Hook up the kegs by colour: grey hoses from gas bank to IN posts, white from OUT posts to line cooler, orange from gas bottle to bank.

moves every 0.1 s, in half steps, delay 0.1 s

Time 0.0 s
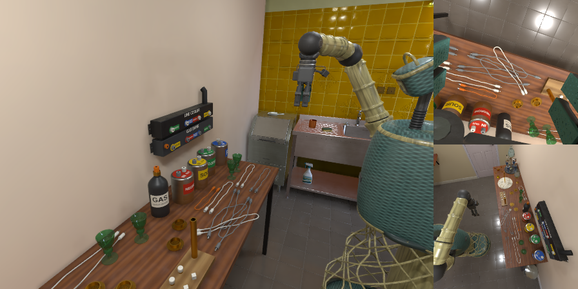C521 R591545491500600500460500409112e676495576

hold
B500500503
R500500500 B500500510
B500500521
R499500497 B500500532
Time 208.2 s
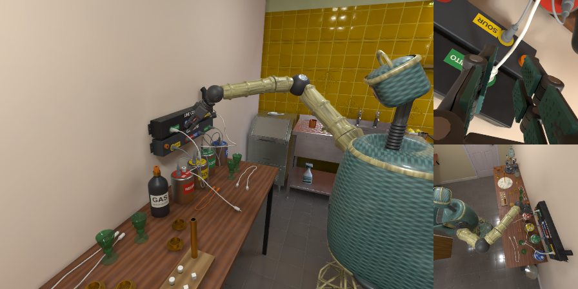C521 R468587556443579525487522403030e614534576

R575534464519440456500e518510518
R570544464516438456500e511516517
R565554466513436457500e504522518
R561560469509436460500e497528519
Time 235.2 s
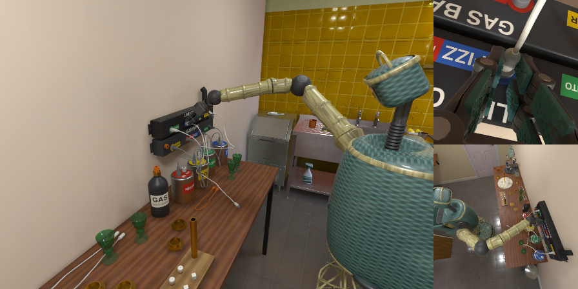C521 R460592603433568531459500409015e618535579

hold
hold
hold
R499500497
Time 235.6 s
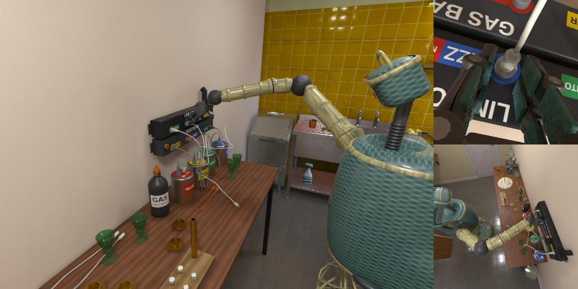C521 R461592603433567531458500409030e618535579

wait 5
R501498498
hold
hold
R500498500
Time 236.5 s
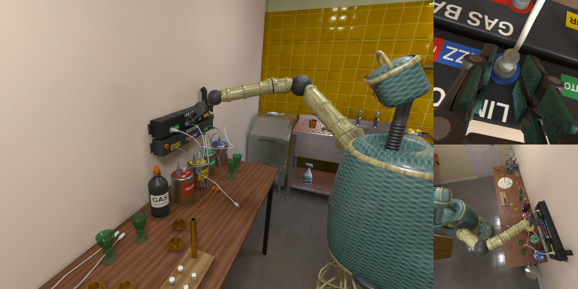C521 R461592602433568531458500409030e618535579

hold
R502496496
R516484490
R532468481501498498500
R558462462501492494500e554474508
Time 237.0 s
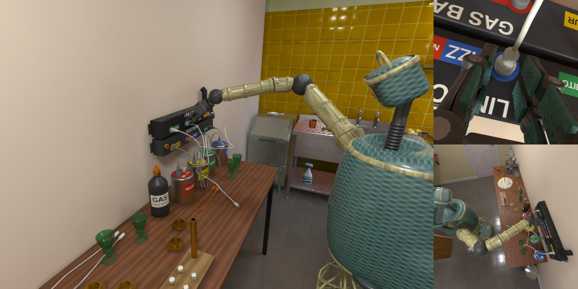C521 R463590602433568531459500409030e620534579

R577466443503484486500e570476513
R584482429506470476500e570488518
R586498421509456466500e560502524
R585514418509446462500e550518530
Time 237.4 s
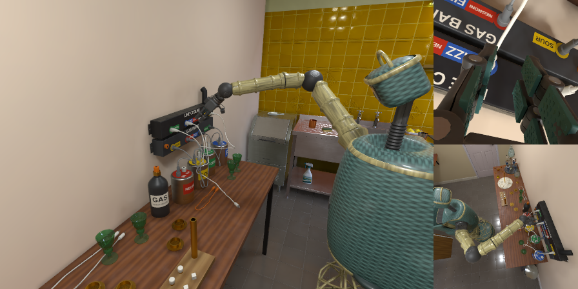C521 R479585589438575523475508404030e633529581

R583526419507438461500e538526531
R577546421503432463500e525538533
R571564424502430465500e513546536
R562582433500428469500e501556537
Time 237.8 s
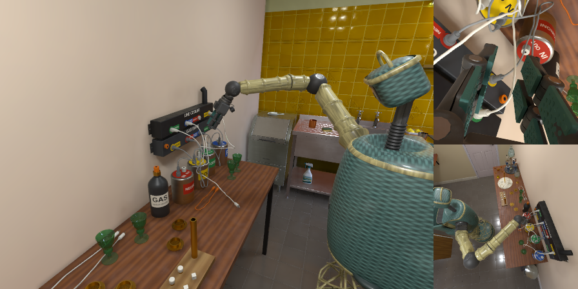C521 R497592572453588502523515404030e642534588

R555596441496426473500e490564537
R546604450490426477500e479570536
R541608456488426480500e469576534
R535612458484426483500e465580529
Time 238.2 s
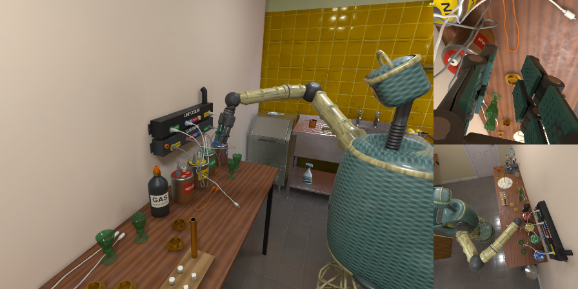C521 R509612561475595480572504430030e641547596

R535614459481426485500e460580524
R534614461478426491500e460588524
R533612463473428495500
R533614463470430498500
